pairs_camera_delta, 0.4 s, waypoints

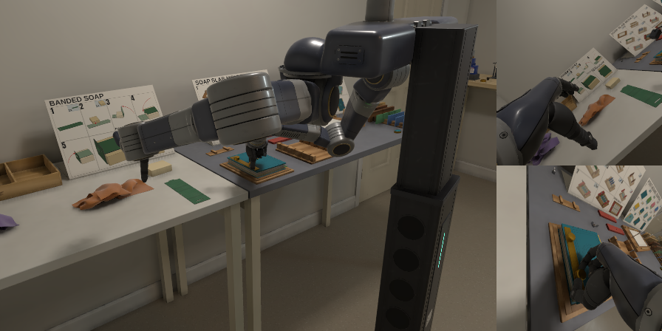R 13 6 1443, 1 90 43, -3 -43 90, 7, tips 17 31 106, 18 61 108, 6 46 63, -10 43 56, -22 42 51. L -270 -18 1018, -18 59 79, 31 79 -52, 96, tips 15 12 123, 21 -106 124, 4 -106 125, -13 -107 122, -28 -104 102. Base. Camera 583, -2 -93 -38

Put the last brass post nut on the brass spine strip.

R: position x=+2 y=+0 z=+0 rotation rx=-0.1 ry=-0.2 rz=-0.1 grip=-3 thumb thumb_x=+0 thumb_y=+1 thumb_z=-1 index index_x=+0 index_y=-2 index_z=-1 middle middle_x=+0 middle_y=+0 middle_z=+0 ring ring_x=+0 ring_y=+0 ring_z=+0 little little_x=+0 little_y=+0 little_z=+0 | L: position x=+1 y=-1 z=+0 rotation rx=+0.0 ry=+0.0 rz=+0.1 thumb thumb_x=+0 thumb_y=+0 thumb_z=+0 | base forward=+0 left=+0 turn_left=+0.0
